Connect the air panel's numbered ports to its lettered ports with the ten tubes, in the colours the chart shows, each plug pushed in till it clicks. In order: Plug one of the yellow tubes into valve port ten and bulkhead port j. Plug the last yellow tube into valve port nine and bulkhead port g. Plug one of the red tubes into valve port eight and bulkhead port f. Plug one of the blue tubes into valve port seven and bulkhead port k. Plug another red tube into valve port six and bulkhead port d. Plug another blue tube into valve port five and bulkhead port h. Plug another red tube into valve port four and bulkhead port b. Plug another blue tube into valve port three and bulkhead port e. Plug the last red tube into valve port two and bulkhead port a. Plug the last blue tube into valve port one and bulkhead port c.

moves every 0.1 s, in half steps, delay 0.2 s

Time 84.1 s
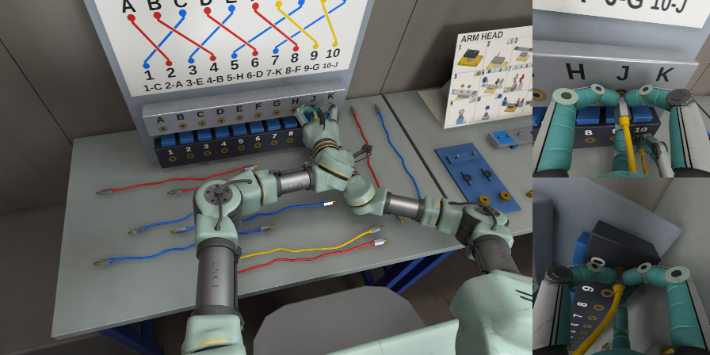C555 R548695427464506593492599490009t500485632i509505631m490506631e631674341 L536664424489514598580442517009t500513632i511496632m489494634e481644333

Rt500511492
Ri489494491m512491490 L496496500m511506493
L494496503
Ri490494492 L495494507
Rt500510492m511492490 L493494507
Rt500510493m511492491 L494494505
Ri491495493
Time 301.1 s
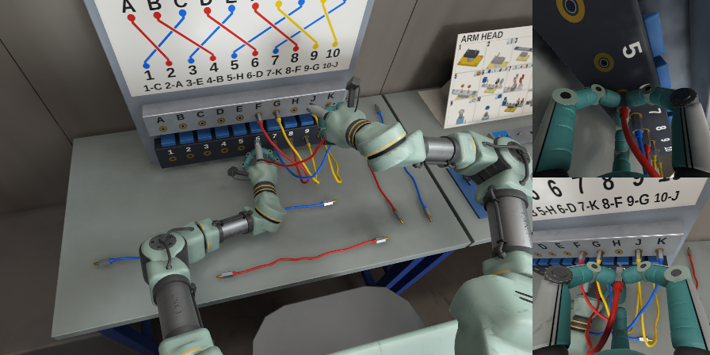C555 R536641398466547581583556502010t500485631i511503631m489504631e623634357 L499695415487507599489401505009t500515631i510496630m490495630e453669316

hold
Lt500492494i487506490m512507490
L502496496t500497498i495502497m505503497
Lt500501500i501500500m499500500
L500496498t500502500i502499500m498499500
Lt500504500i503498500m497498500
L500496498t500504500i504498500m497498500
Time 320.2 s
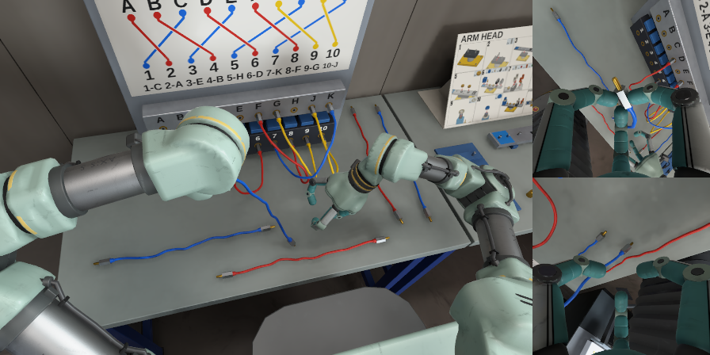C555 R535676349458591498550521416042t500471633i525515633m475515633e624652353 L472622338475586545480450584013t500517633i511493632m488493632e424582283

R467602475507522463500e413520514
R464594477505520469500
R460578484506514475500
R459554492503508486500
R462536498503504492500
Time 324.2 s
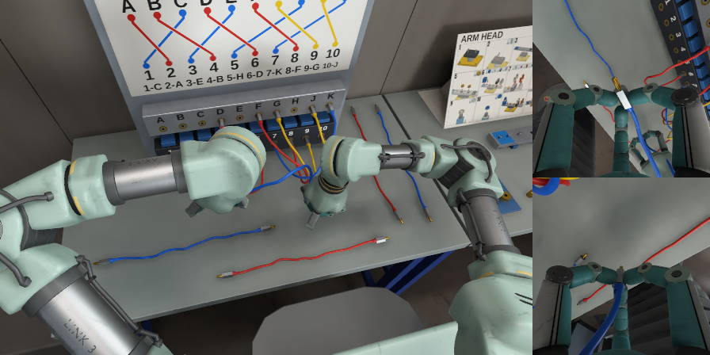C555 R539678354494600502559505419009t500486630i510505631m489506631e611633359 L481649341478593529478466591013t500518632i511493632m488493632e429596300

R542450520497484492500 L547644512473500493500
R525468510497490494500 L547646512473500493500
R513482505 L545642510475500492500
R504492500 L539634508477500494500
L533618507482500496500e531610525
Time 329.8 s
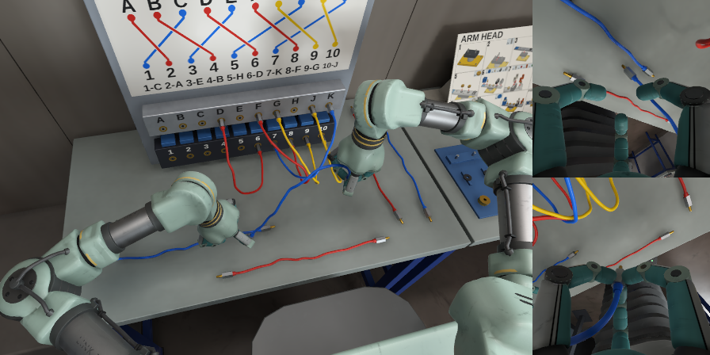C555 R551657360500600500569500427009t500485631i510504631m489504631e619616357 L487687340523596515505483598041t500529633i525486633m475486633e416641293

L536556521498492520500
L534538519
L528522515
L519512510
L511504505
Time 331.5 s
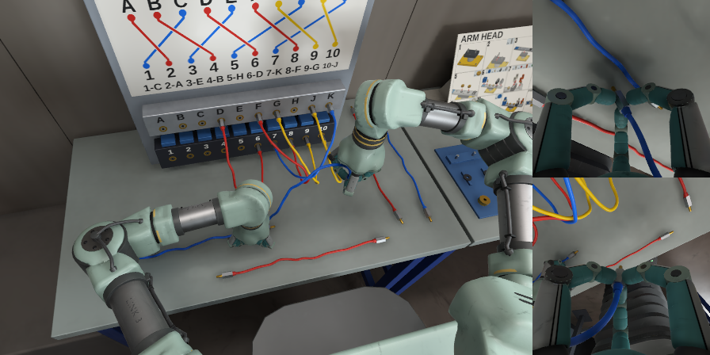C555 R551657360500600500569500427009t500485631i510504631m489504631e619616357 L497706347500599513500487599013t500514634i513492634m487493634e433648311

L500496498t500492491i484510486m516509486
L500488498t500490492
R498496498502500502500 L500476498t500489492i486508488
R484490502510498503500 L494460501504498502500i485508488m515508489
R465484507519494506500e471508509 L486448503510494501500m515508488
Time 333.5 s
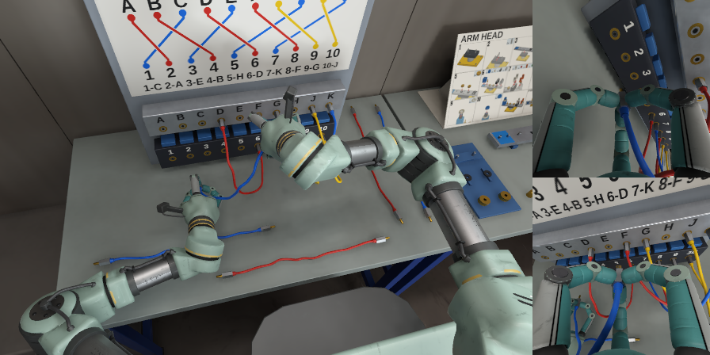C555 R505639389473547584581558493009t500485631i510503631m489504631e585637360 L460690380482524595487403522009t500514631i510495631m489495631e417664283

R603500548518494500500e620526497 L588510558516508500500
R602518534512496503500 L599504547
R581540528514496503500 L598502541
R549568525520496504500 L586502536
R522584524527496505500 L572500535e561516552
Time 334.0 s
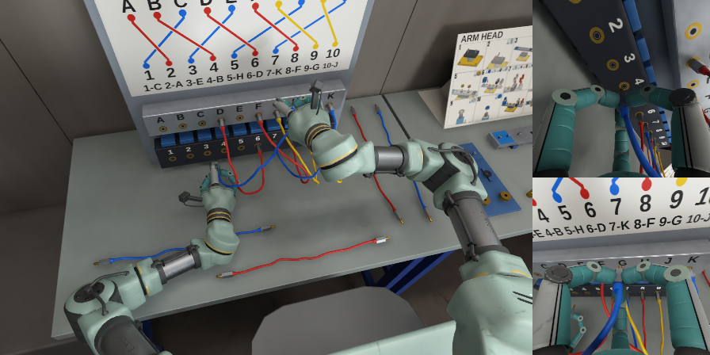C555 R520639401469532589581558508009t500485631i510503631m489504631e604643359 L474692394488507599488401506009t500514631i510495631m489495631e427672293

R504588524527496505500 L553500529e548506544
R496580522525496506500t500512491i488492489m512490488 L537498525
R496562518520496504500 L521498514
R495546515516496504500 L513496509
R497528510512498503500
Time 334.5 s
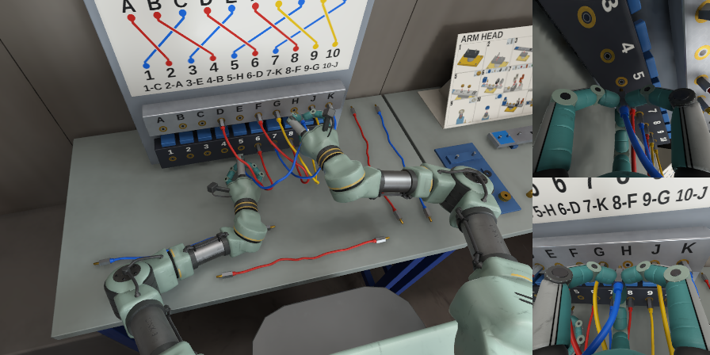C555 R526656408465515593579558520009t500485631i510503631m489504631e616657354 L489694401488507599488401506009t500514631i510495631m489495631e439675303

R497514508 Lt500488492i483510486m518509486
R498506504
R498500500502500500500
hold
hold
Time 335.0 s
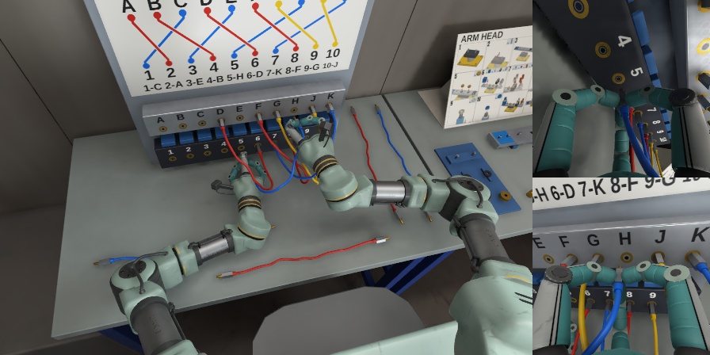C555 R525663411464507593577558526009t500485631i510503631m489504631e617661352 L490693403488507599488401506009t500514631i510495631m489495631e441675304

Lt500488492i483509486m517509487
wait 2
L500496498
Lt500488493i484509487m516509488
hold
L500496498
hold
Lt500489493i485509488m516508489
Ri488493489m512489488 Li485508488
R500498504502504502500 L498498502500496502500m515508489
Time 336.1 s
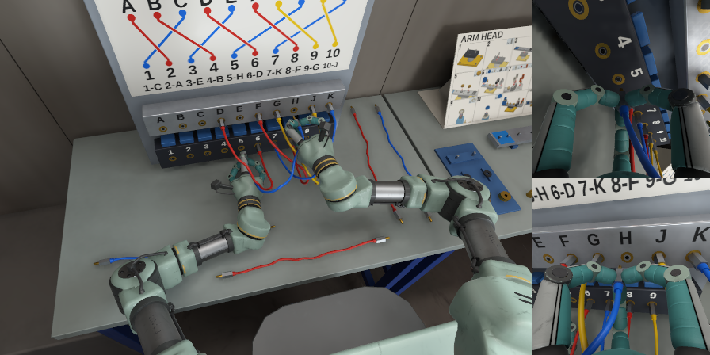C555 R525663411464506593577558526009t500485631i510503631m489504631e617662352 L490693403489507599488401506009t500514632i510495632m489495632e441675304

R501498514508512501500 L495500513500490502500
R500500524510518503500 L494502523500488502500t500490494i486508489
R499498530512520503500 L493502527500488502500m514508490
R497498528508516501500 L492502525500490502500m514507490
R498498522 L494502519
R496496518502504500500 L496502516
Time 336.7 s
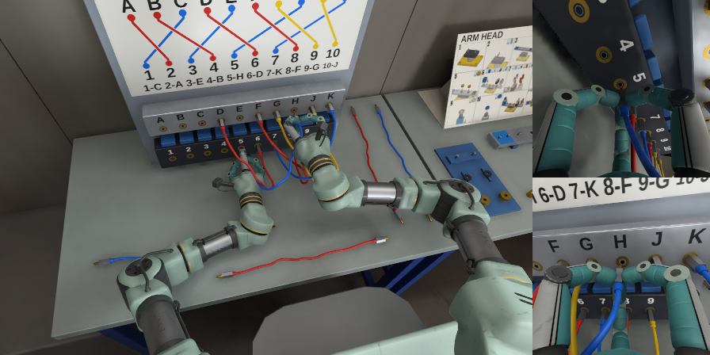C555 R525663415471501596579558523009t500485631i510503631m489504631e612664352 L489694406483507598489401505009t500514632i510495632m489495632e444676306

R498496518 L495500515
R496496518 L496502516i487507490
R496498522 L494500523
R494498525 L494500525
R494498525 L494500525
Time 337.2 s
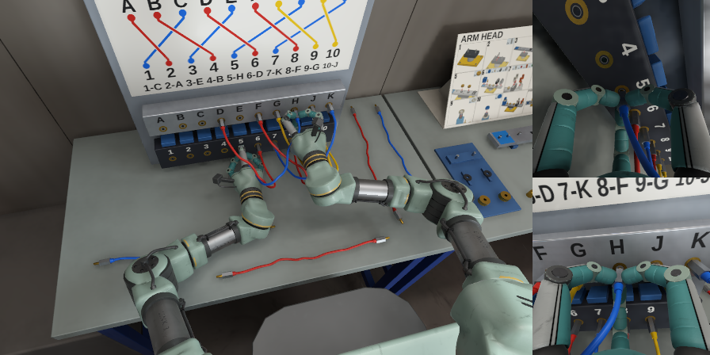C555 R525663419475499597579557520009t500485630i510503631m488504631e609664353 L488695410480506598490401504008t500514632i510495632m489495632e447676308

R496498524t500511493i487493491 L494500525
R496498520 Li486508489m514509489
hold
Rt500510494i484493488m517493488
Lt500489493i485509488m515509489
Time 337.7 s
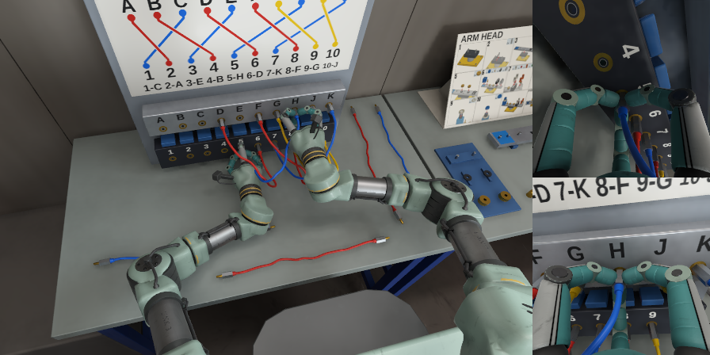C555 R524663421475499597579557521010t500485629i511504630m488504630e608663353 L487695412480506598490401504009t500514631i510495632m490494631e448675309

hold
R499498508 L497496506i484509488
R501498494 L499494494
R501498488 L501494490
L501494490
R501496490
Lt500489493i485508488m515508489
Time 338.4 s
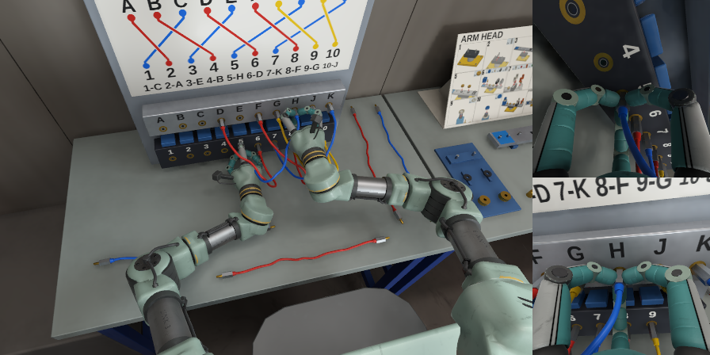C555 R524663421475499597579557520010t500486630i511504630m488504631e608664353 L487695412480506598490401504008t500514632i510495632m490494632e448676309

Li486508489m514508490
Lt500490494i487507489
Rt500505497i491496494m509496494 Lt500495497i493504495m507504495
Rt500500499i500499500m501500500 L501494494t500500499i500501500m501500500
R499496494t500498500i501501500m499501500 L502494496t500502500i501499500m499499500
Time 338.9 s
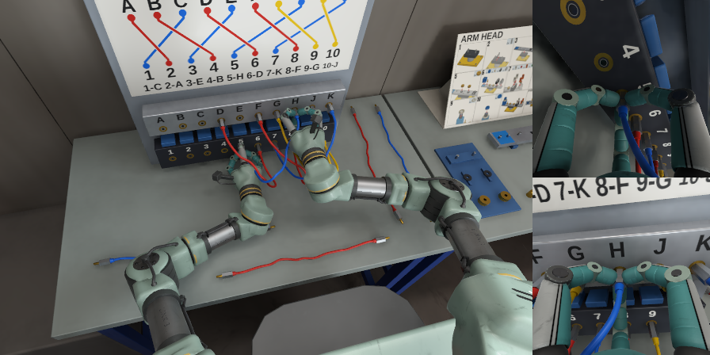C555 R524663421476500597579557520009t500486630i510504631m488504631e608664353 L487695412480506598490401505008t500514632i510495632m490494632e447676308

R500496496t500497500i503501500m498501500 L500494498t500503500i502499500m498499500
R498498498t500496499i503502499m497502499 Lt500504499i503498499m497499499
Rt500492500i509505500m492505499 Lt500508500i509495499m493496499
R501498494t500489501i512508501m487509500 L501496494t500513501i514492499m485492499
R504496484t500491503i511508502m490507501 L502498484t500510502i512493500m488493500
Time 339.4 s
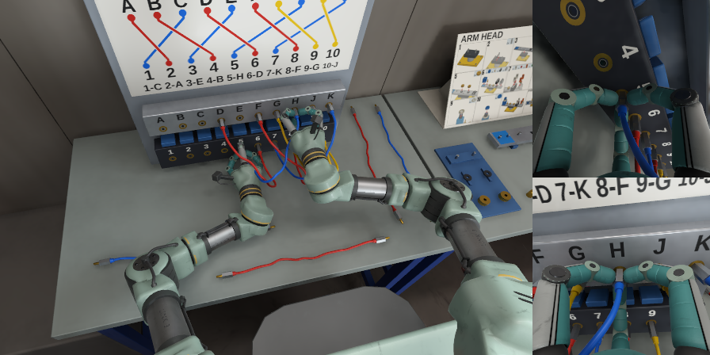C555 R524663421476499597579557520015t500483630i513505631m486506632e608664353 L487694412480506598490401504014t500517632i512493633m487493633e447676308

R513490469 L499498464t500506501m492496501
R523480452t500498501m498502501 L491498445m498499501e471506475
R540464438498500500500 L477494424496500498500t500500499
R554446431494500499500 L463488407492500497500
R559428426488500497500i500501500 L454480396484500496500
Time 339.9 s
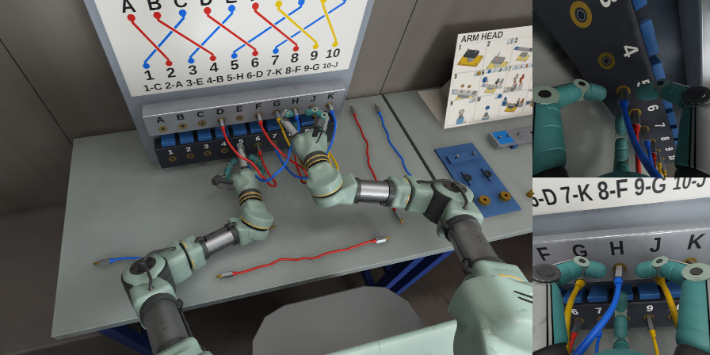C555 R526662416475500597579557520041t500471633i525513633m475514632e610665352 L487695407480506598490401505042t500529633i525486632m474486633e445677306

R561418424479500494500e536470503 L451470390477500494500
R557418426473502495500e521466508 L456464394471502493500
R552424431471502495500e503468512 L465464405467502493500
R544436437469502495500 L474464420467504493500
R537446442469502495500 L481468431469504493500
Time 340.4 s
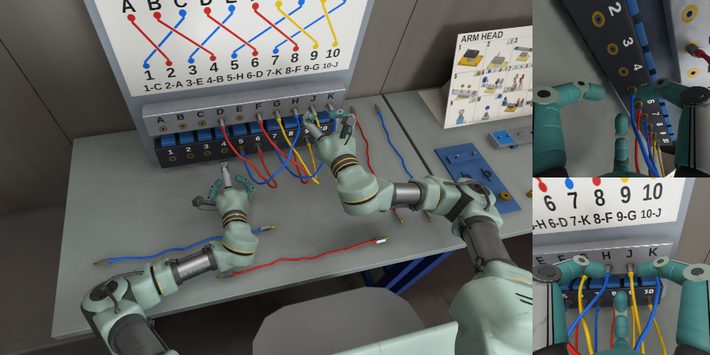C555 R538648401475511596581557514042t500471632i525514633m475514632e620661352 L478691385481520596486402517042t500529633i525485632m475486633e429675292

R531454447469504495500e474458521 L486470441471506493500
R527460449468504497500e494414525 L493474446471508493500
R527464447466506499500e524358524 L497474450469512493500
R530470441460508500500e547314512 L501474450463514491500e479462494
R538478432454512500500e553298491 L503472447459518490500e467424491
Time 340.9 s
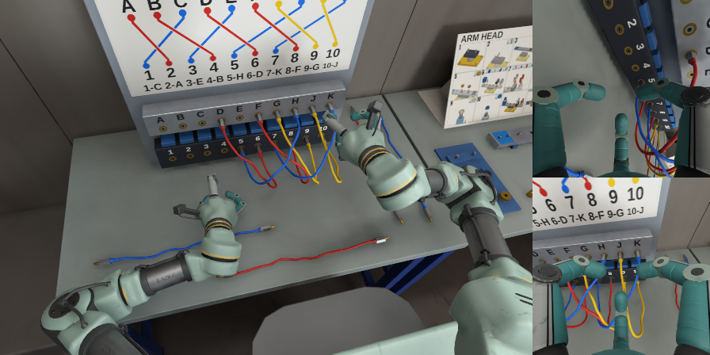C555 R546638388477534591583556500042t500471632i525515633m475514632e617653355 L474685369487543590482410540042t500529633i525485632m475486633e419665286

R545490419446518503500e552310473 L506470441455524488500e462408486
R548502413442524508500 L508466433454530486500
R548524415441530512500 L513464424450534481500
R543544428445534513500 L513460424448538479500
R536564454455536512500 L513454430446538479500
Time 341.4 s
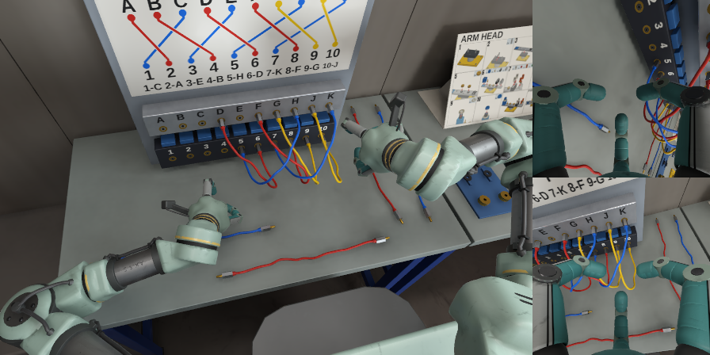C555 R555635373485563576580553472042t500471632i525515633m475514632e628611353 L475680357504568573484428568042t500529633i525485632m475486633e411649282

R530586473463536510500 L512452439448538479500
R530616479463540508500 L511448447450536479500
R537640470456544506500e513580511 L508450455454534480500
R548656451450548503500 L505458467466526485500
R556660436448548499500 L504470480479516490500
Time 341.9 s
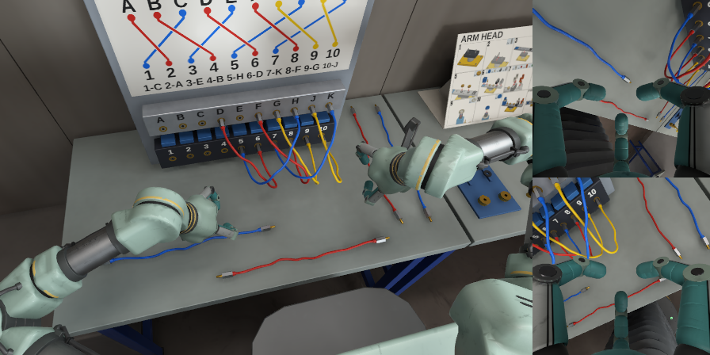C555 R563652362496585553563543435042t500471632i525515633m475514632e632609351 L478671341532587537498461592042t500529633i525485632m475486633e406634276

R556650430447548495500 L503484490489508495500
R550632435453542494500
R536600454463534493500
R523568472476524496500
R511534487486514497500
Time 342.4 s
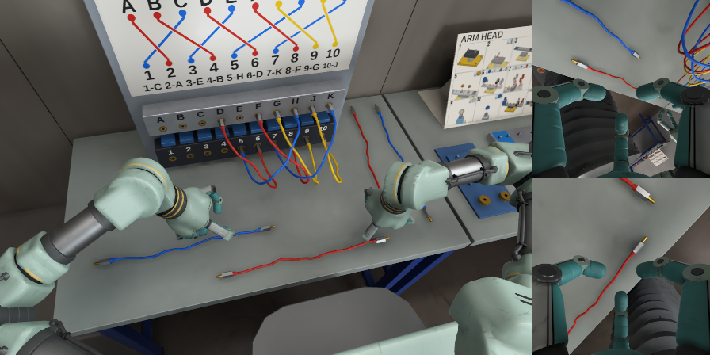C555 R575686349510598516534512407042t500471632i525515633m475514632e638628351 L479666336542589518508477597042t500529633i525485632m475486633e406630277

hold
R502500498
hold
hold
hold
hold
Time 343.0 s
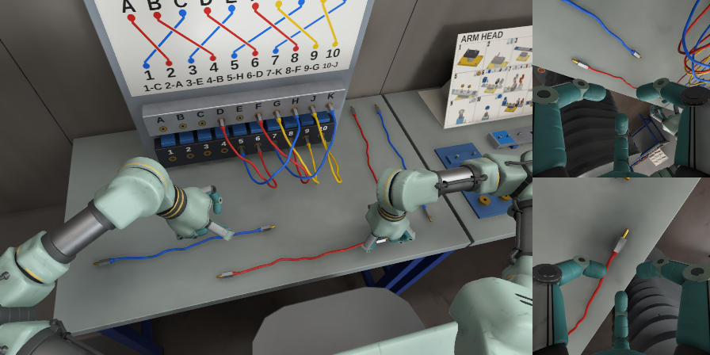C555 R578695345514599503523500403042t500471632i525515633m475514632e640634349 L479666336542589518508477597042t500529633i525485632m475486633e406630277

hold
R502498500
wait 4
R504496500 L506498499 B500501500
R508496501 L508498501 B499504500
R513496505 L512498503 B498506500
R515498505 L515496505 B498508500
R519498506 L521496506 B498510500
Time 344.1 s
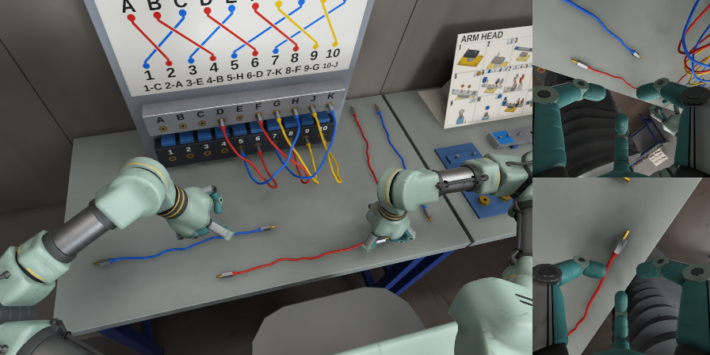C555 R578695346514599503523500403042t500471632i525515633m475514632e640634348 L479666336542589518508477597042t500529633i525485632m475486633e406630277

R523498510 L525498512 B498512500
R527498513e526514481 L527498513 B497513500
R529498513e526510481 L529498513 B497514500
R533498513e530510479 L533496513 B496515500
R533498513 L533498513 B496516500
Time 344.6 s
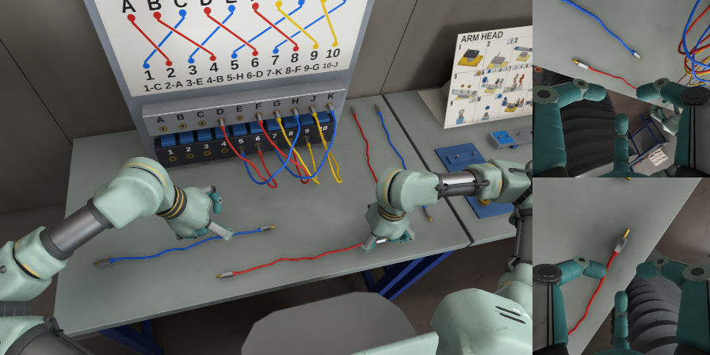C555 R578695345514599503523500403042t500471632i525515633m475514632e640636342 L479666336542589518508477597042t500529633i525485632m475486633e403630281

R534496515 L534496515 B496516500
R534496515 L534496515 B497516500
R534498517 L534498515 B496516500
R532498515 L532498515 B496515500
R529498511 L529498511 B497513500
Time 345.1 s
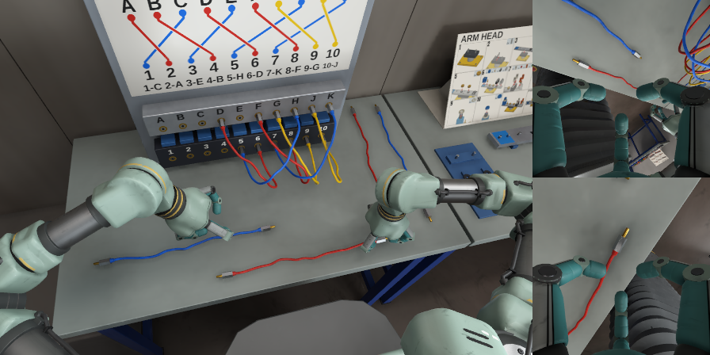C555 R578695345513599503523500403042t500471632i525515633m475514632e640636335 L479666336542589518508477597042t500529633i525485632m475486633e400630284

R527496509 L527498509 B498512500
R525498510 L525498510 B498511500
R519498510 L521498508 B498509500
R515498505 L515498505 B498507500
R510498503 L512498503 B499505500
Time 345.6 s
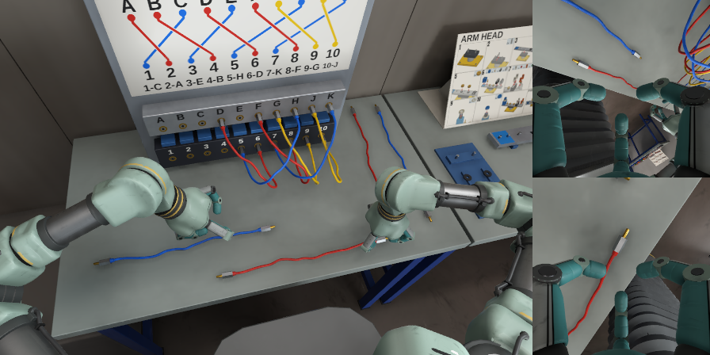C555 R578695345514599503523500403042t500471632i525515633m475514632e638636326 L479666336542589518508477597042t500529633i525485632m475486633e398629287

R508498499
hold
hold
hold
hold
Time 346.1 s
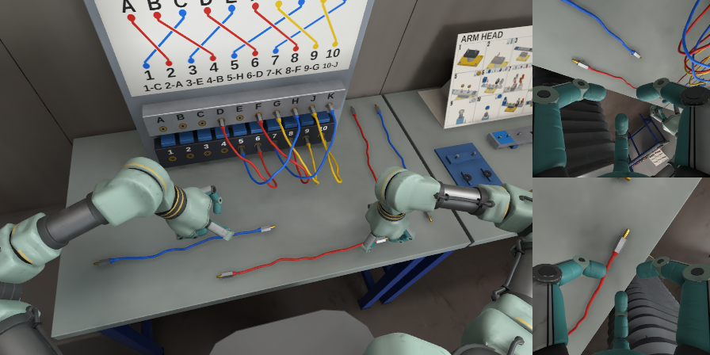C555 R578695346514599503523500403042t500471632i525515633m475514632e638637325 L479666336542589518508477597042t500529633i525485632m475486633e397629288

hold
hold
hold
R500500498t500501500i499499500m501500500
R504510502t500505500i496497500m504498500
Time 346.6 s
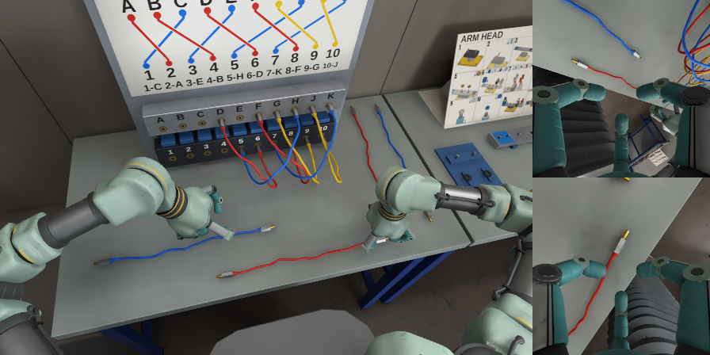C555 R578695346514599503523500403042t500471632i525515633m475514632e638637325 L479666336542589518508477597042t500529633i525485632m475486633e398629288

R511526505
R519544510500498500500t500504500i496497500m504498500
R523558514t500499500i499499499m501499499
R521560512t500501499i496498498m504498498
R517552508502498500500t500498500i499500500m501500500
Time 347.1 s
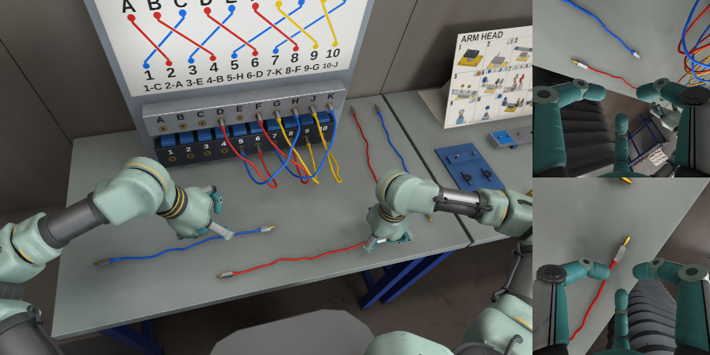C555 R580701347514599503524499403033t500476632i521512633m479512632e639639324 L479666336542589518508477597042t500529633i525485632m475486633e398629288

R508536503t500501499i496498499m503498499
R504522500t500502501i500500501m500500501
Rt500502500i498499500m501499500
R500502498t500502501i501501501m499500501
hold
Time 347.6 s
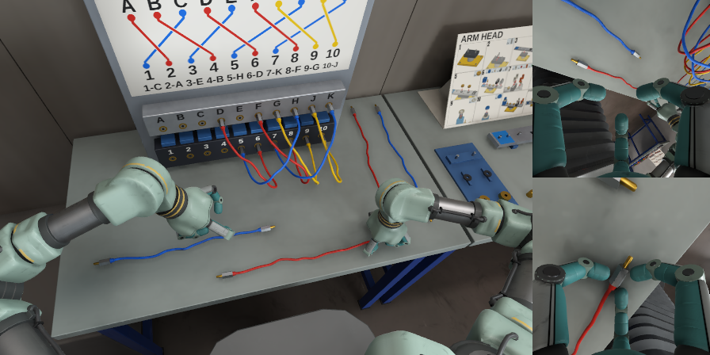C555 R583711349514599503525500403028t500476632i518510632m481511632e640645321 L479666336542589518508477597042t500529633i525485632m475486633e398629288

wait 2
Rt500505500i496498500m503498501
hold
Ri496497500m504498501
Rt500504500i496497500m504498500
Rt500499500i501500500m504498500
Rt500499500i500499500m500499500
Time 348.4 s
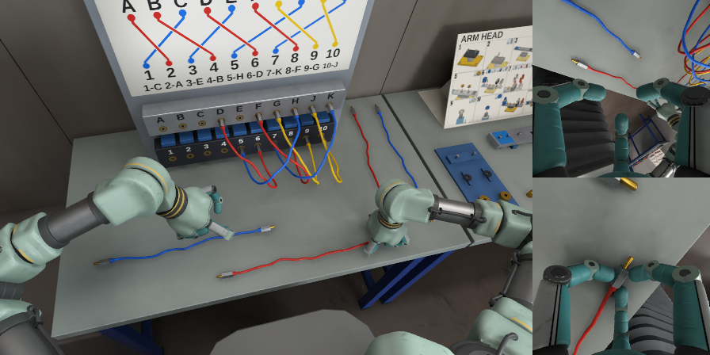C555 R583711349514599503525500403021t500482633i516509633m484509633e641646321 L479666336542589518508477597042t500529633i525485632m475486633e398629288

Rt500501498i497498498m502498498
Rt500504498i495497497m504498497
R500494498t500504498
R498486498i497497498m504498498
R494468497m502497499
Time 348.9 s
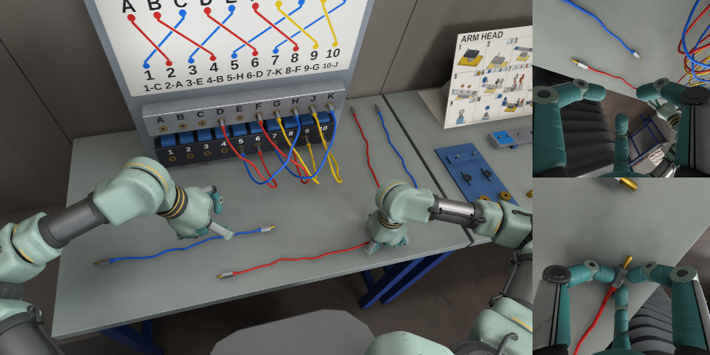C555 R583711349514599503525500403016t500483632i513508631m487509632e640646321 L479666336542589518508477597042t500529633i525485632m475486633e398629288

R487448495502500502500t500504498
R477424494508500501500i498497499m501497499
R467400493512500503500
R455378492518500502500
R445362491522500504500 L500498496
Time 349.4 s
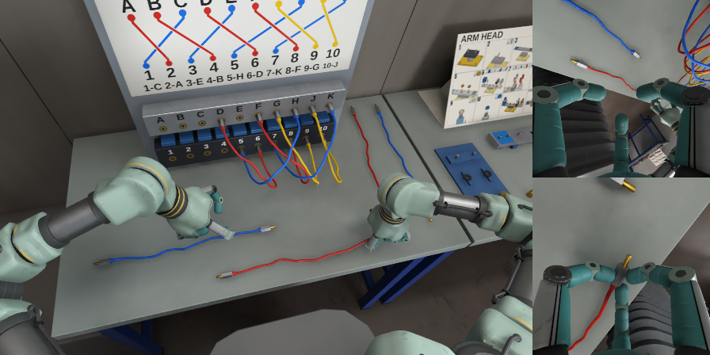C555 R581701349513599506524503403015t500483632i512508632m488508631e640642322 L479666336542589518508477597042t500529633i525485632m475486633e398629288

R439352490525500506500t500505498i498495498m502496498 L505504489
R437348490527502505500t500506497i497495497m503496497 L512512481
R439348490527502505500i497494497m504495497 L523522468
R441348490527500505500 L532528457
R443348489525500508500m503495497 L534530455
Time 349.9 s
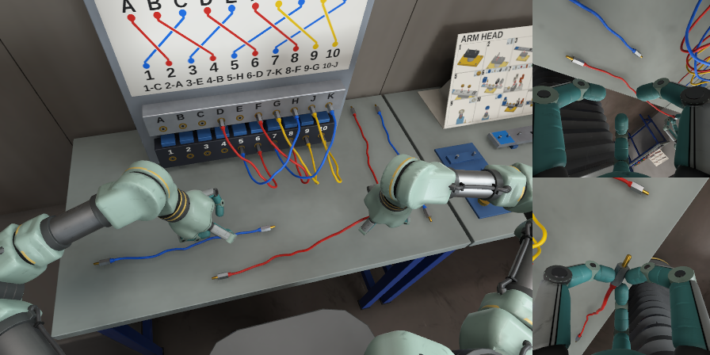C555 R568671348509597524524521405014t500483632i512508632m488508631e634623328 L481667335542589518508477597042t500529633i525485632m475486633e398630288

R445348489525500508500 L528526459
R447352491525500508500 L519518470
R449360491525500506500 L510508483
R455380492521500506500e456420484
R465406493516500504500e465442487
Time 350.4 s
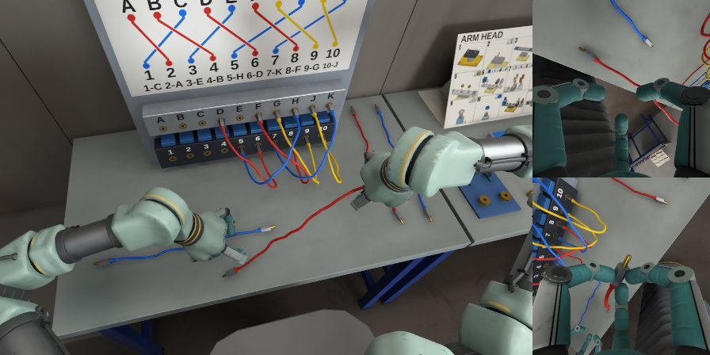C555 R556637346504590543522541411014t500483632i512508632m488507632e623597329 L487673327542589518508477597042t500529633i525485632m475486633e398633289

R480440496510500503500e477468494
R490468497
hold
hold
hold
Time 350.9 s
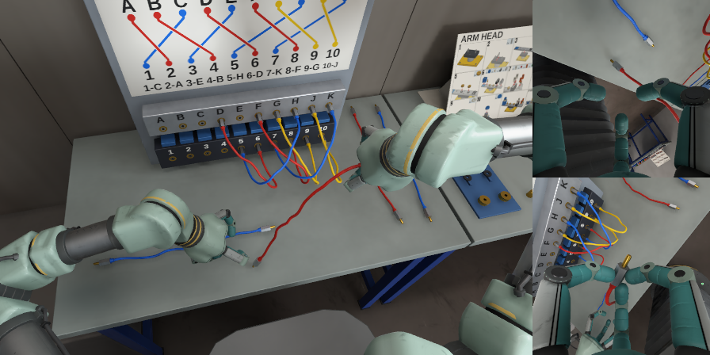C555 R550621346502586551521550416014t500483632i512508632m488507632e617583326 L487673327542589518508477597042t500529633i525485632m475486633e399633289

Rt500506496i498494498m502495498 L500498498
L502504498498500502500
L508518497497498508500
L516540498496494516500
L526566498495490527500
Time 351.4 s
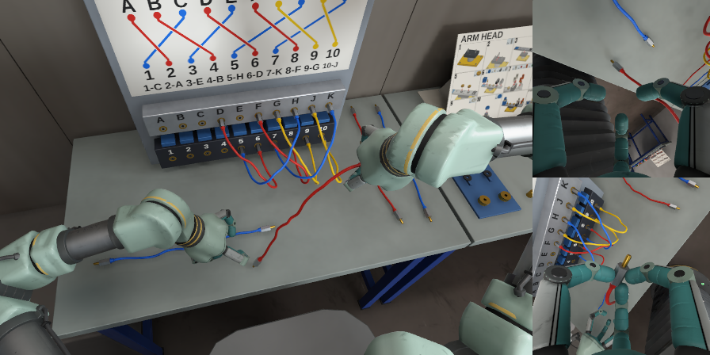C555 R550621346502586551521550416014t500483633i512507632m488507632e617583326 L487675327541590517508478597042t500529633i525485632m475486633e399633290

L534588499493486535500
R502498498 L538602498492484541500
L540602502494484541500
L543590506495486535500
L541570512498490524500
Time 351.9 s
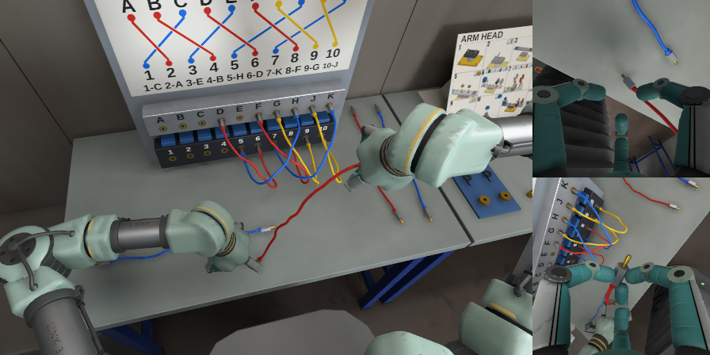C555 R550622346502586551521550416014t500483633i512507632m488507632e617583326 L493694327515598514503485599042t500529633i525485632m475486633e416634306

L540548514499494514500
L532530515
L525518512500500502500
L515508509
L508504503
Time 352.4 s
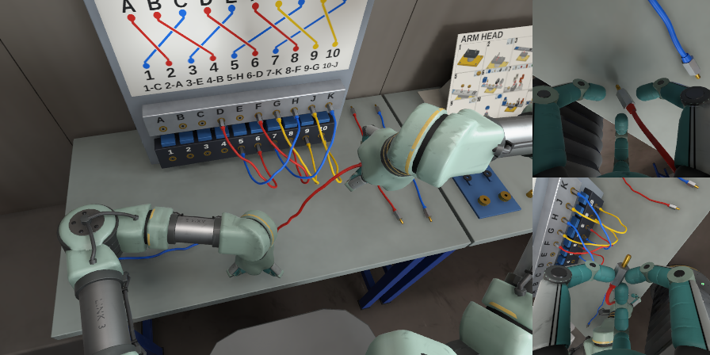C555 R550622346502586551521550416014t500483633i512507632m488507632e617583326 L501705330503599513500487599042t500529633i525485632m475486633e429637314

hold
L500498498
hold
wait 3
L498498498
hold
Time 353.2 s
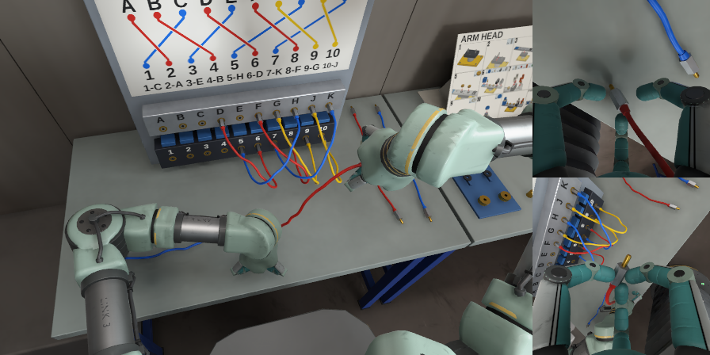C555 R550622346502586551521550416014t500483633i512507632m488507632e617583326 L502706331503599513500487599042t500529633i525485632m475486633e432638315

hold
Lt500492500i494504500m507504500
Lt500487500i490506500m511506500
Li490506500m511506500
Lt500491500i490506500m511506500
Lt500493500i491505500m505503500
Lt500494500i496502500m505503499
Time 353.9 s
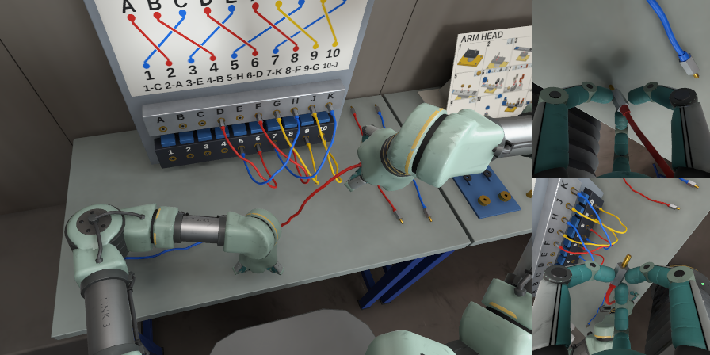C555 R550622346502586551521550416014t500483633i512507632m488507632e617583326 L502706331503599513500487599020t500517633i517491633m484491633e432639315

Lt500502498i497501498m504502497
Lt500497494i490505492m511506491
Lt500492491i484509486m517510485
Lt500493494i489506491m512507491
L498492496t500493496i491505493
